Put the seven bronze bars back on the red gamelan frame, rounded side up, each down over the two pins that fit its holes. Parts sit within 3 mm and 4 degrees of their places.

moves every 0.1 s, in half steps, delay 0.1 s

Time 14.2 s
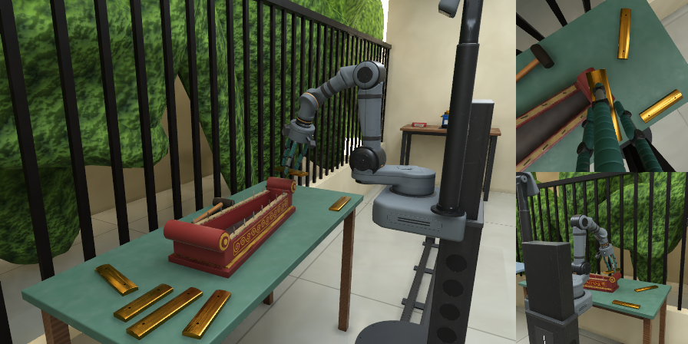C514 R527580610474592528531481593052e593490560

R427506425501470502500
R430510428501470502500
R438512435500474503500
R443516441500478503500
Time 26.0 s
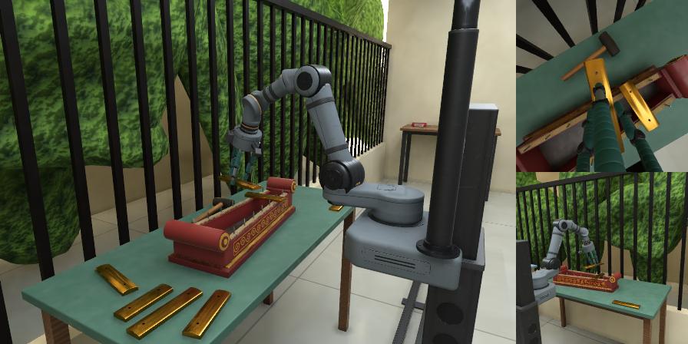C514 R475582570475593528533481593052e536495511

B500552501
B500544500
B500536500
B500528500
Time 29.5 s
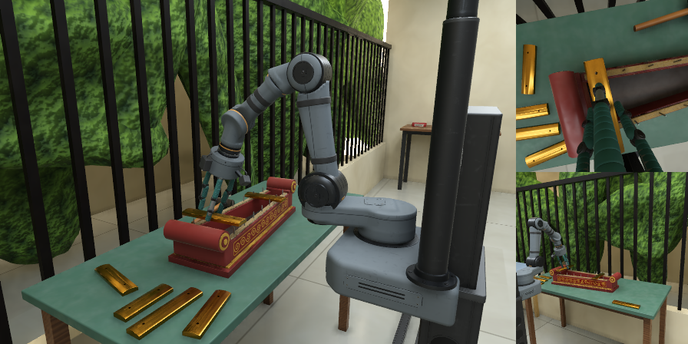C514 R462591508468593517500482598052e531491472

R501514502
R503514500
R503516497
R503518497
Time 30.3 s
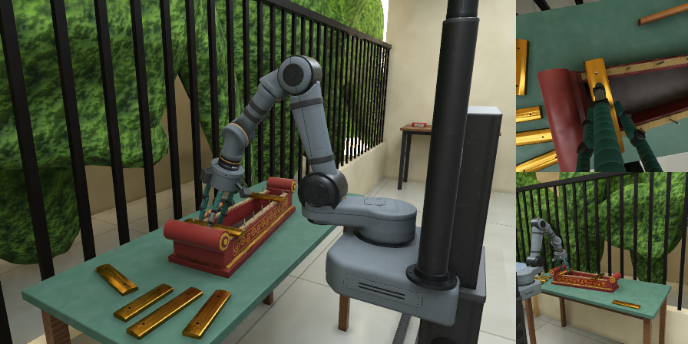C514 R462599508468593517500482598052e526492475

hold
R502502499500500500510
R502502499500500500508
hold
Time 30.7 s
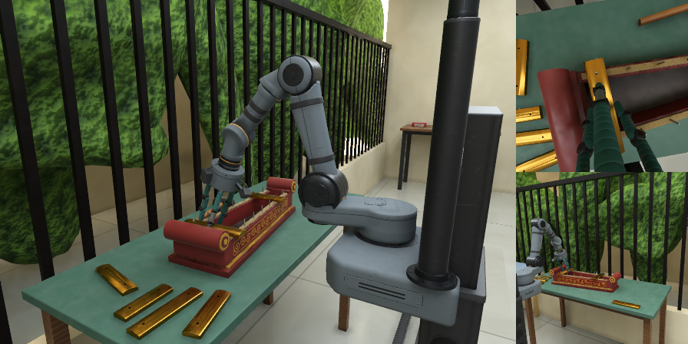C514 R462599508467593517500481598054e526492475

hold
R502498499500500500505
R500488500
R500476500
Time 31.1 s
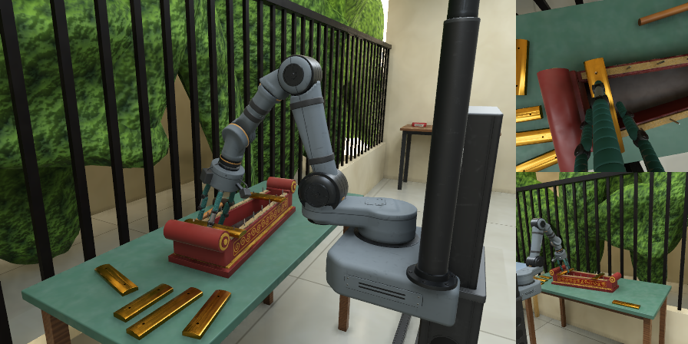C514 R462599508467593517500481598065e527492475

R501462502
R497452500
R485448492
R469452482500504500500
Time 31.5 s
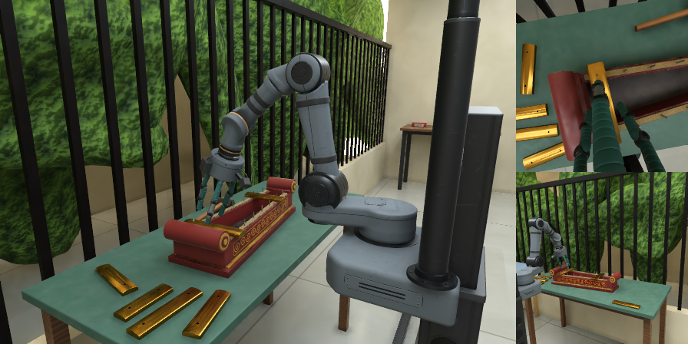C514 R461589507467593517500482598065e531491472

R451462473500506500500
R438468466500508500500
R428476461500508500500
R422482456498510501500
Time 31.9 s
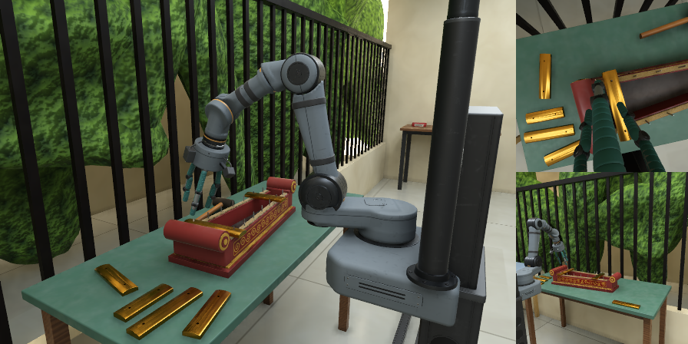C514 R451582501468593519504482598065e527491469

R415494451498510501500
R411504452500510500500
R409518453501512502500
R410530455501512502500
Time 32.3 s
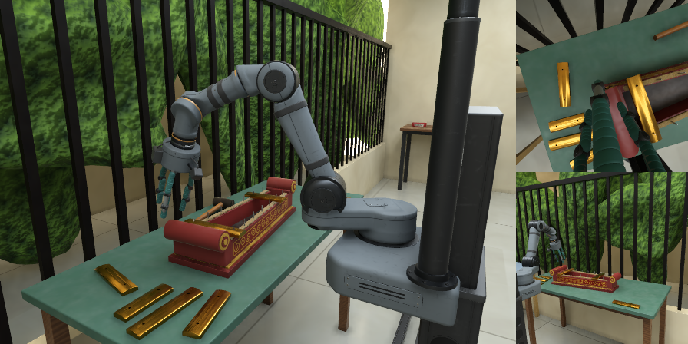C514 R430582489471593521513482598065e508498464

R412544456501512502500
R414556462501510502500
R419564466503510503500
R425566469501510504500
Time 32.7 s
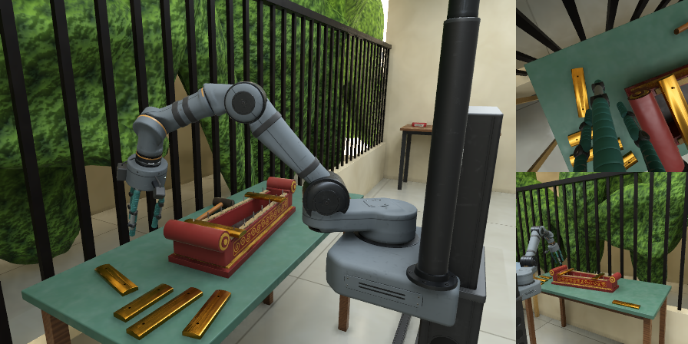C514 R415592481474594524521482596065e493507460

R433568473500510503500
R441566479500508503500
R452560483500506503500
R464550488
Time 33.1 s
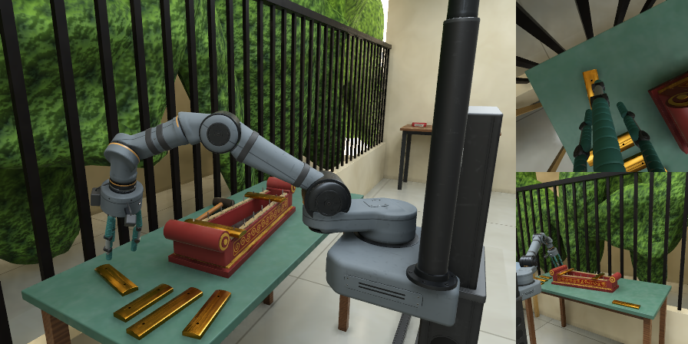C514 R400608475475593526529482594065e477527455

R481538495
R492524499500500503500
R498512501
R500506500501500502500
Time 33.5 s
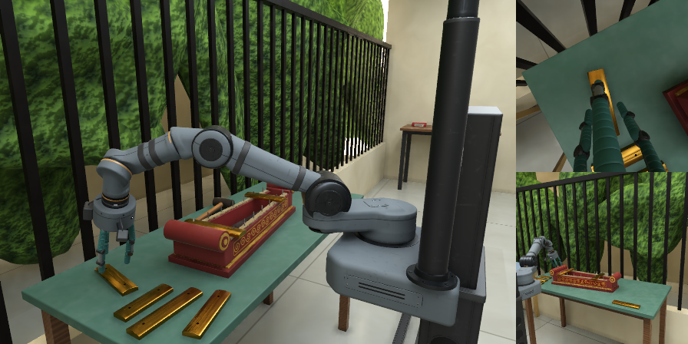C514 R398614474474593526530482594065e474532455

hold
hold
hold
hold
hold
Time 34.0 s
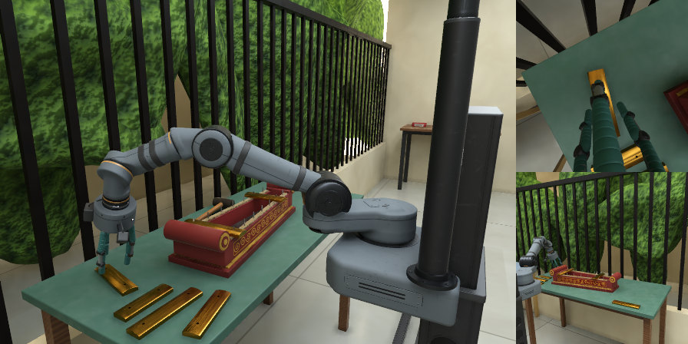C514 R398614474474593527530481594065e474532455

hold
R498502501
hold
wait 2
R500514497
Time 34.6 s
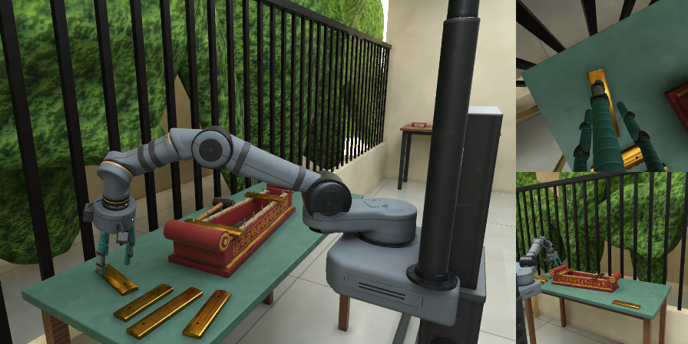C514 R398614474474593527530481594065e474532455

R499532496500498500500
R500540497
R502536499500500500475
R502526499
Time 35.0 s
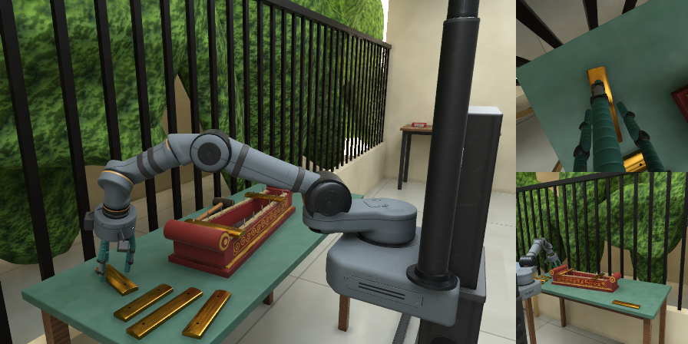C514 R398621474474593526529481594065e473534454

R500514500
hold
hold
R497494500
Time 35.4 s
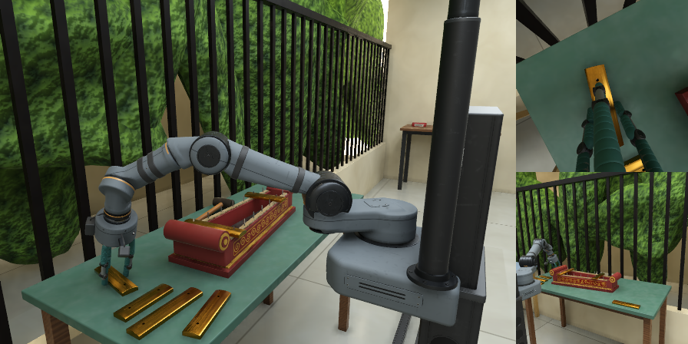C514 R398623474474593527529481594052e473536454

R498482501
R498462501
R501442502
R508422509
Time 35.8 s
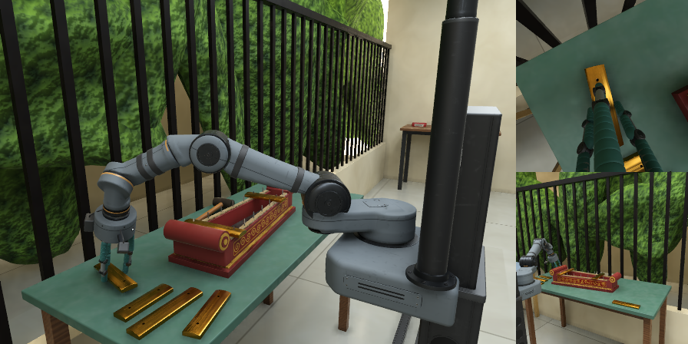C514 R398617474474593526529481594052e474533455

R516418523500498500500
R524416538
R531418547500498500500
R539418553500498500500
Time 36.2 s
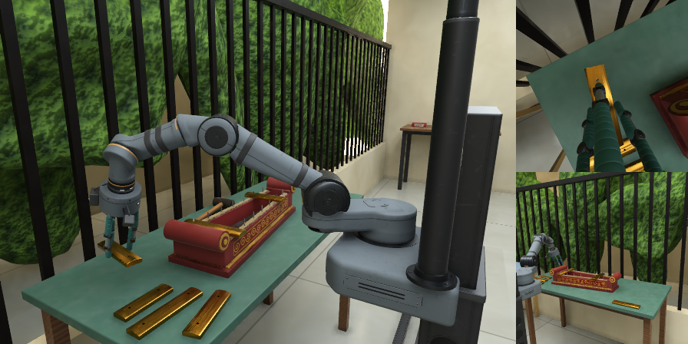C514 R401603480474593526528481594052e478526458

R546422558500496500500
R553430563499496498500
R555438563500496497500
R563450562502496499500
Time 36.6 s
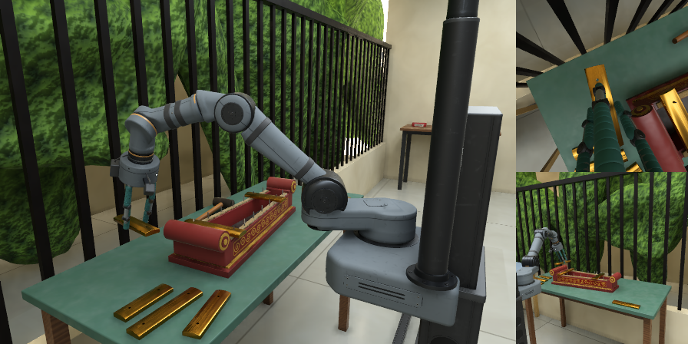C514 R412587494473593525524482595052e490511467

R570462562500494500500
R577476564500494500500e560458525
R581486566499494498500
R582496561499492498500
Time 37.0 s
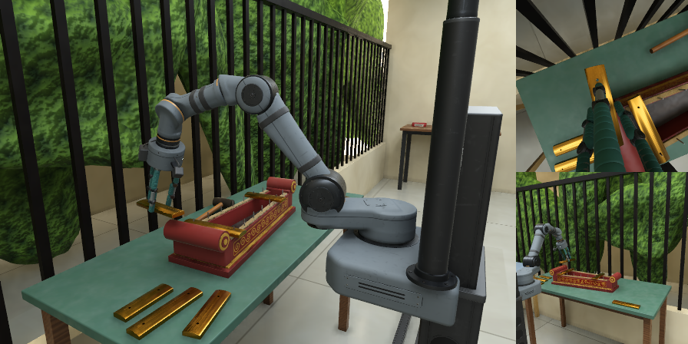C514 R425582507472593524520482596052e500503472

R585500562502492499500
R588502562500492500500
R590504561499492498500
R592504564499492498500
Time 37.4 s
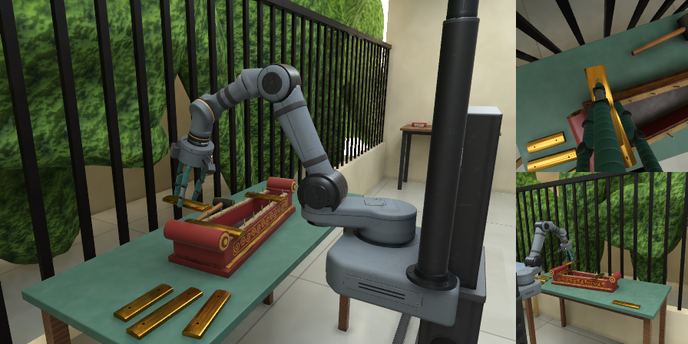C514 R445584522469593521513482597052e517496480

R591506565500492497500
R591504565500492497500
R591502562499492498500
R590500561500494500500
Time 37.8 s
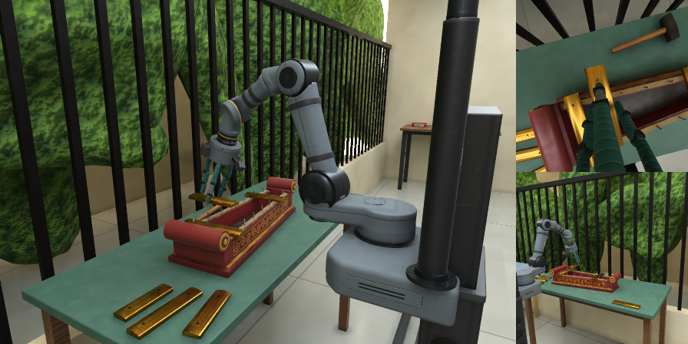C514 R464586536468593519506482598052e529493487

R588500562502494499500
R581500557500494497500
R572502552499494498500
R561504542
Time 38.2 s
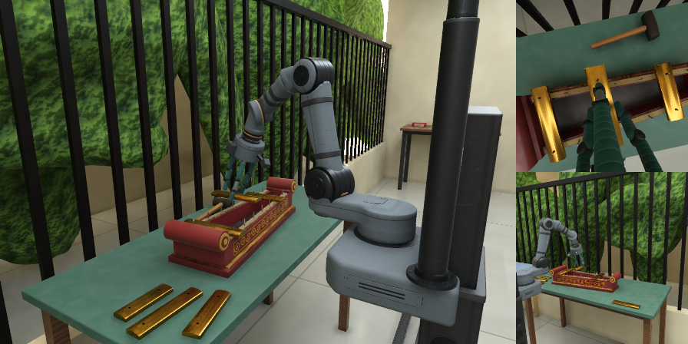C514 R479586548468593518502482598052e536492493

R547504531502498499500
R527508514
R510512502
R502510499
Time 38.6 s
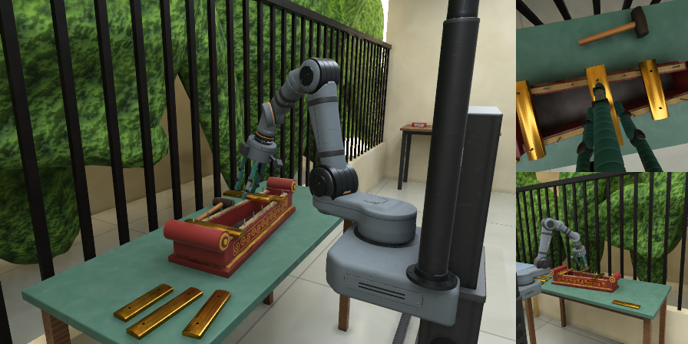C514 R487590554467593518500481598052e541492498

hold
R502496499
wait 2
R498500501
R497506503
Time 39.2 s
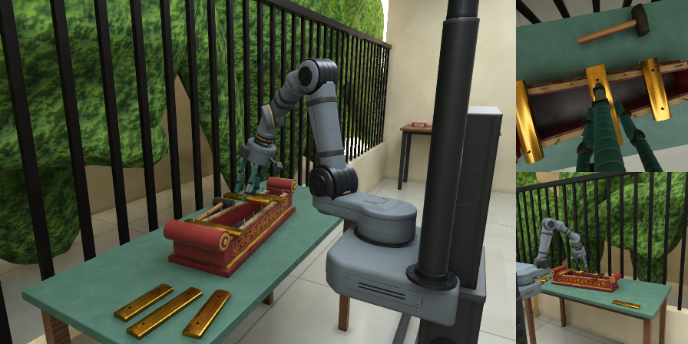C514 R487591554468593518501481598052e540492499

R497512503
R500514500
R503516497
R503520497
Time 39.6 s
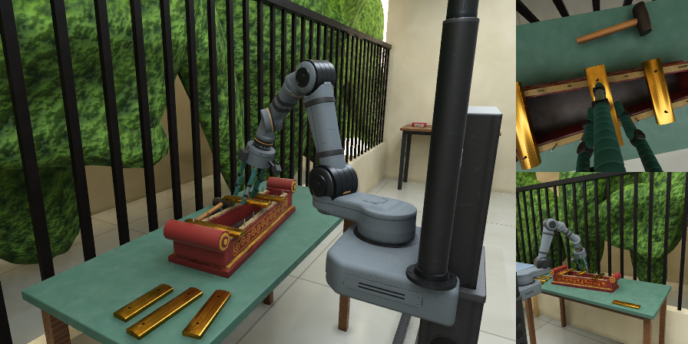C514 R486594555468593518501481598052e539493501

R503522497
R502518499
R503508497
hold
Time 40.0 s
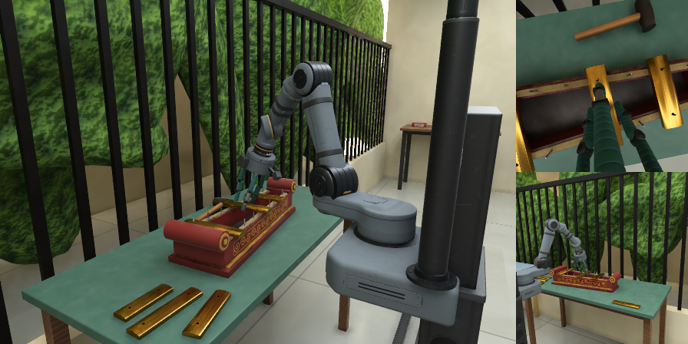C514 R486599554468593518501481598052e538494503

hold
R500502500500500500510
R500502500500500500508
hold
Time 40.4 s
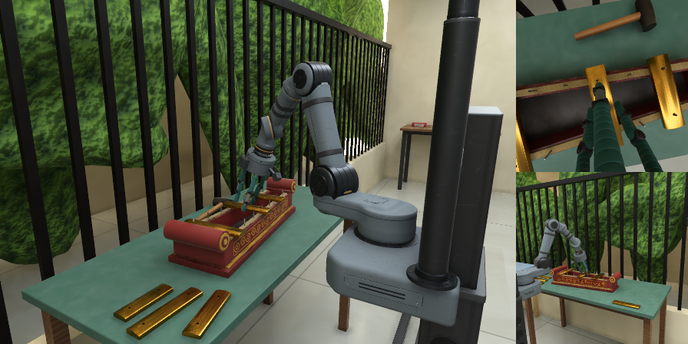C514 R486600554467593518501481598057e537494504

hold
R502498499499500498505
R502488499
R500476500
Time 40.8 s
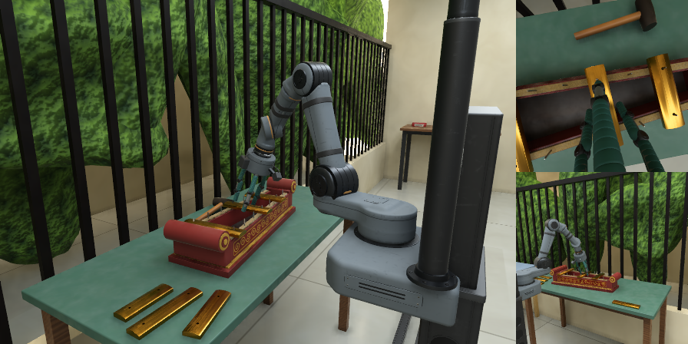C514 R487599554468593518500481598064e537494504

R500462500
R497452497
R491450486500494500500
R484454474500486500500
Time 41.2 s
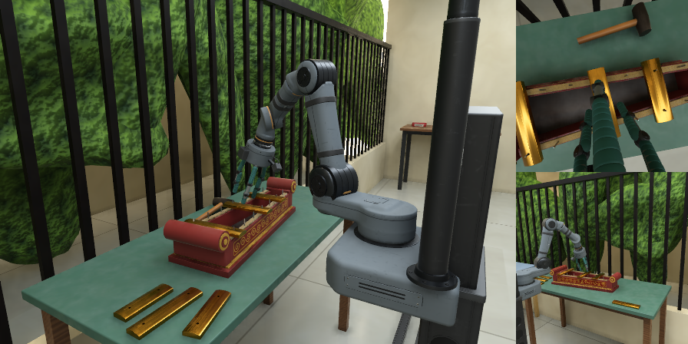C514 R486589553468593517499481598065e540492498

R475460458502478499500
R471466446502472499500
R465470436502468499500e500496466
R463474427502466499500
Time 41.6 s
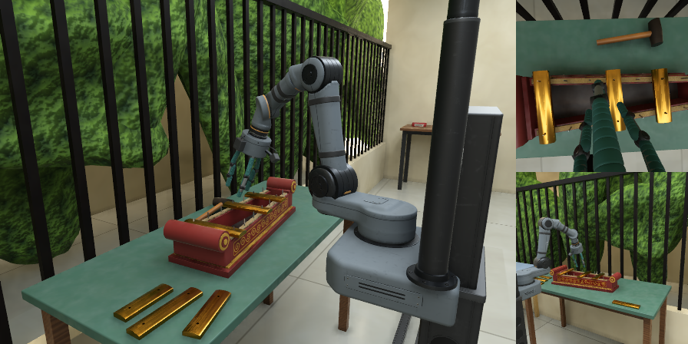C514 R481582544466593513483480597065e542491494

R461478418500464500500
R461482413499462498500
R463484409499462498500
R463486403497462500500
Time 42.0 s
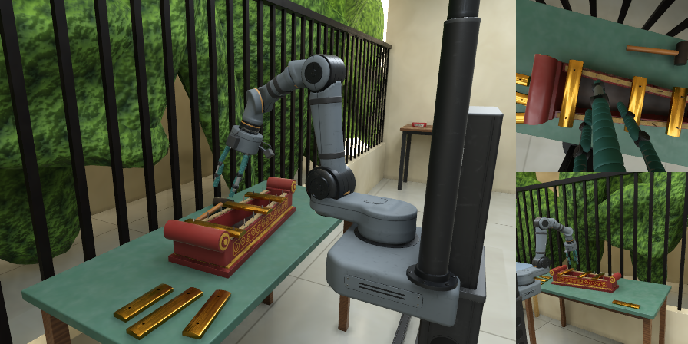C514 R472577524464593503454480587065e542491485

R466490400497462500500
R469492401497462500500
R474496397497462500500
R477500394497462500500
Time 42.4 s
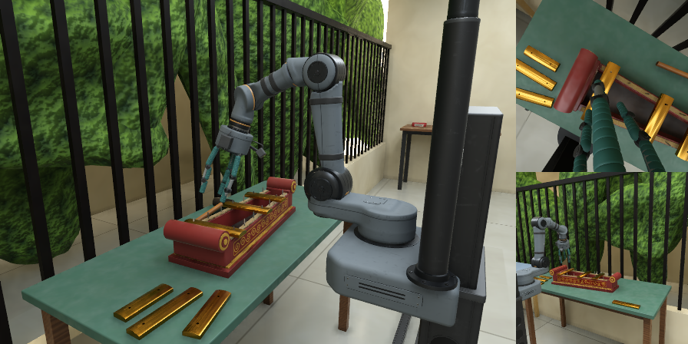C514 R466575502466594492432481571065e542490481

R481508393494462499500
R485512395494462499500
R489518397497462500500
R492524397497462500500
